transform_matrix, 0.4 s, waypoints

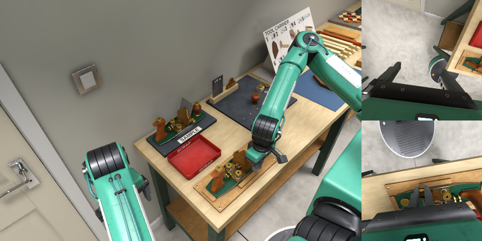R 371 53 60, 1 1 -100, 6 100 1, 14. L 463 528 260, 0 0 -100, 0 -100 0, 110. Base. Camera 90 627 894, 56 -46 -69, -69 -72 -9
right matrix: -0.998 0.061 0.012 0.371 0.061 0.998 0.006 0.053 -0.012 0.006 -1.000 0.060; gripper: 0.014
left matrix: 1.000 0.001 -0.002 0.463 0.001 -1.000 -0.001 0.528 -0.002 0.001 -1.000 0.260; gripper: 0.110
base: 0.000 0.000 0.000

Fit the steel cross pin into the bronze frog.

right matrix: -0.998 0.061 0.011 0.374 0.061 0.998 0.005 0.053 -0.011 0.006 -1.000 0.060; gripper: 0.025
left matrix: 1.000 0.001 -0.001 0.463 0.001 -1.000 0.000 0.528 -0.001 0.000 -1.000 0.260
